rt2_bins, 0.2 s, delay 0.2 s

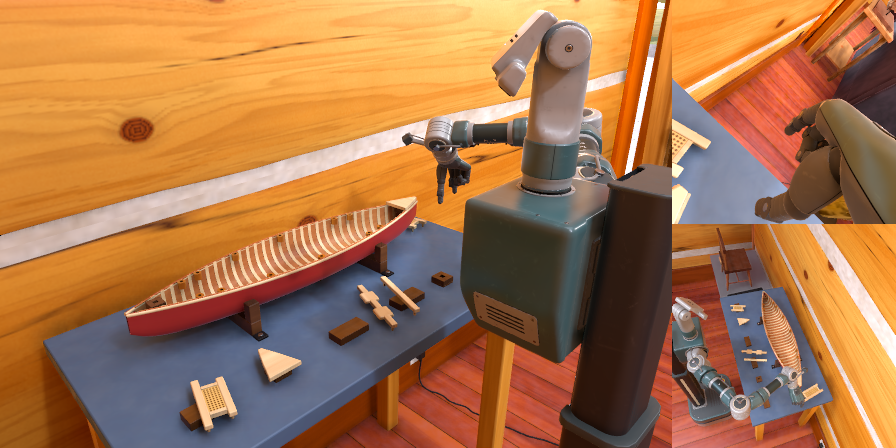R 557 -454 124, -1 0 -100, 22 -98 0, 54, tips 15 0 124, 15 94 126, 6 43 75, -10 40 66, -22 39 60. Base. Camera -299 711 650, 69 -60 -40, -66 -75 -3

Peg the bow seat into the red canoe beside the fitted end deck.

0 155 127 117 128 128 128 111 128 128 128 128 128 128 128 128 128 128 128 128 128 128 128 128 128 128
